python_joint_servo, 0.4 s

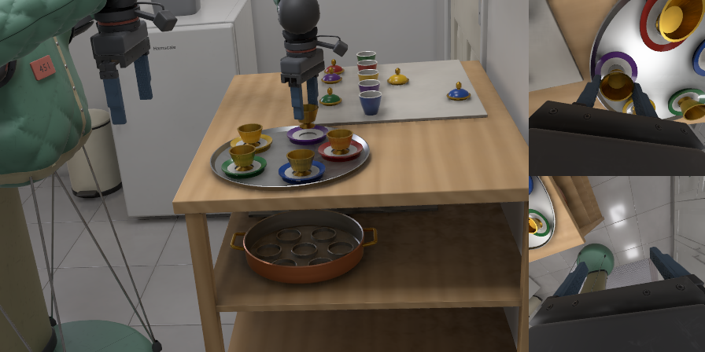R joints 106 82 -82 130 -73 107 -129, 513 -430 243, 0 0 -100, 0 -100 0, 110. L joints 111 29 -113 108 103 -72 54, 713 20 72, 0 0 -100, -34 -94 0, 54. Torso joints 577. Base. Camera 972 -1501 594, -21 89 -40, 98 19 -9
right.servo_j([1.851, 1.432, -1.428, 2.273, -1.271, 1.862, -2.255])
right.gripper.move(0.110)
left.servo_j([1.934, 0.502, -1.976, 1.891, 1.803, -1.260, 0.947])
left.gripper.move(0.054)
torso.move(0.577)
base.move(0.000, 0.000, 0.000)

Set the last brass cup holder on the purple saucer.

right.servo_j([1.851, 1.432, -1.428, 2.271, -1.271, 1.862, -2.256])
left.servo_j([1.923, 0.497, -1.992, 1.893, 1.788, -1.241, 0.952])
left.gripper.move(0.045)
